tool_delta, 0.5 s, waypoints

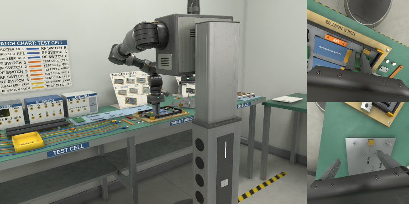R 251 318 1747, 0 100 0, -94 0 33, 110. L 4 398 1477, 0 100 0, -72 0 -70, 17. Base. Camera 434, -1 21 98, 100 4 0

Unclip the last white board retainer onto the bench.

L500500500500500500483 B500500500
